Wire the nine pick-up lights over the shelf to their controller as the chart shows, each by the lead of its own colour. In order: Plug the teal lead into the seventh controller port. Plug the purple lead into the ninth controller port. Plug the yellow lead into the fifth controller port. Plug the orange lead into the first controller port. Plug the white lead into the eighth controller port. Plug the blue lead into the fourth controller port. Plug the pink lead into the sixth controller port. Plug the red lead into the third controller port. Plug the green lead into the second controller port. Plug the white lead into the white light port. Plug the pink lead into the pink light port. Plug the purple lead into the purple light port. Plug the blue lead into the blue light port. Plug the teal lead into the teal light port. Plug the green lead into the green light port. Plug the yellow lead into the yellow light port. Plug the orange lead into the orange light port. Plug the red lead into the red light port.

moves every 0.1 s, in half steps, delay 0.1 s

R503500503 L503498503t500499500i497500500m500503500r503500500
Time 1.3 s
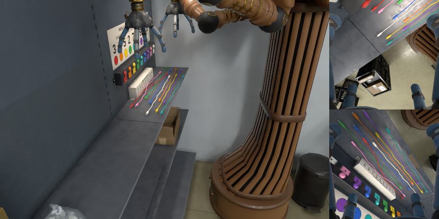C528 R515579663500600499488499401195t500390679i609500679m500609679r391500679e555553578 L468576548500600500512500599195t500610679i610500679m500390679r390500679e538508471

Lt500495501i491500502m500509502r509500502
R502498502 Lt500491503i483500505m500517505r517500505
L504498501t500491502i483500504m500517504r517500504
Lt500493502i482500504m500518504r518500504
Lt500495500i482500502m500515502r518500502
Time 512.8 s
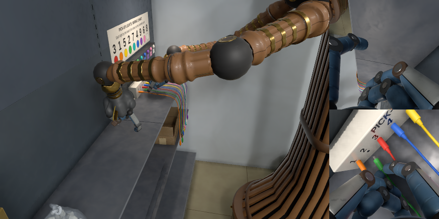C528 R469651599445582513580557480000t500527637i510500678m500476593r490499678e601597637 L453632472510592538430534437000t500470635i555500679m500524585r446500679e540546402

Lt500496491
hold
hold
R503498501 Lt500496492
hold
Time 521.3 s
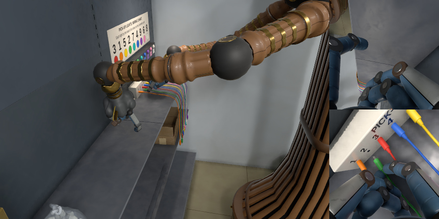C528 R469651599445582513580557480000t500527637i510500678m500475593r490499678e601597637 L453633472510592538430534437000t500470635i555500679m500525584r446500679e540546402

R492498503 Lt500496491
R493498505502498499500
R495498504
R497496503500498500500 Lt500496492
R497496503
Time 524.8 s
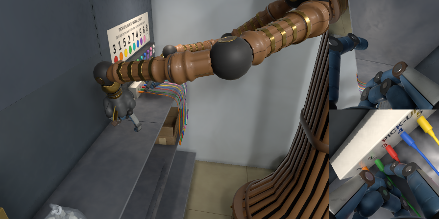C528 R463650600445583513581556483000t500527637i510503678m500475593r490502678e597594636 L453632472510592538430534437000t500470635i555500679m500525584r446500679e540546402

Lt500496491
hold
hold
Lt500497492
hold
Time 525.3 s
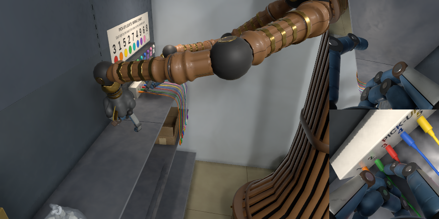C528 R463650600445583513581556483000t500527637i510503678m500476593r490502678e597594636 L453632472510592538430534437000t500469635i555500679m500525584r446500679e540546402

Lt500496491
hold
R496498506 Lt500496491
R492496507 Lt500496492
R488496509
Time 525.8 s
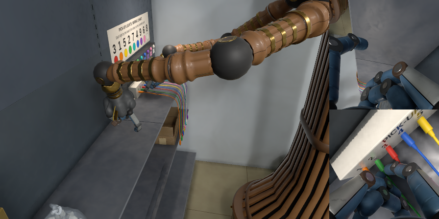C528 R463650600445583513581556483000t500527637i510504678m500476593r490503678e596594636 L453632472510592538430534437000t500470635i555500679m500525584r446500679e540546402

R486496509 Lt500496491
R486498507i490493495
R485498506t500507485i486489492
R489498506i485489491 Lt500497492
Ri489491493
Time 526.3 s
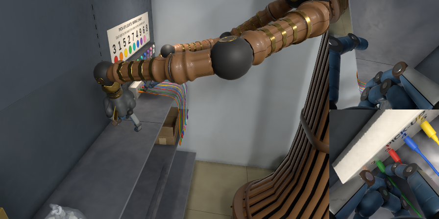C528 R461650600446583513581556483000t500527637i511505678m500476593r490505678e594592635 L453632472510592538430534437000t500470635i555500679m500525584r446500679e540546402

R496500508t500507488 Lt500496491
R504500505
R510502503 Lt500496491
R513502502 Lt500496492
R511500500
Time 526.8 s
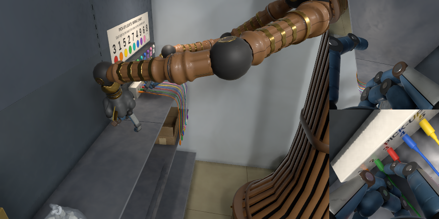C528 R462651600445583513581556483000t500528637i511501678m500476593r490501678e596593635 L453633472510592538430534437000t500469635i555500679m500525584r446500679e540546402

R507500502 Lt500496491
R505498502
hold
Lt500497492
Ri489498493r514500492
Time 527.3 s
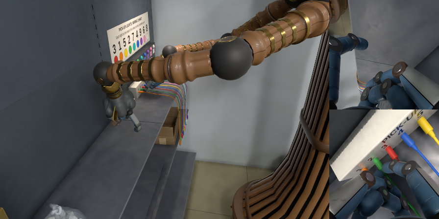C528 R463651600445582513581557483000t500528637i511498678m500476593r490498678e597594636 L453633472510592538430534437000t500469635i555500679m500525584r446500679e540546402

Ri489496493r512499493 Lt500496491
Rt500507486i489495493r511499494
Rt500507485r510499494 Lt500496491
Ri489495493r510499494 Lt500497492
Rt500507488r510499494
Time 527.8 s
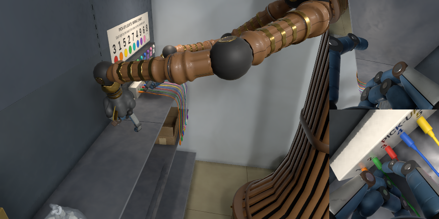C528 R463651600445583513581556483000t500527637i511496678m500476593r490496678e597594636 L453632472510592538430534437000t500469635i555500679m500525584r446500679e540546402

Lt500496491
Ri493497495r506499496
Ri507500501r493500501
Rt500507486 Lt500496492
Rt500507485i507500501r493500501
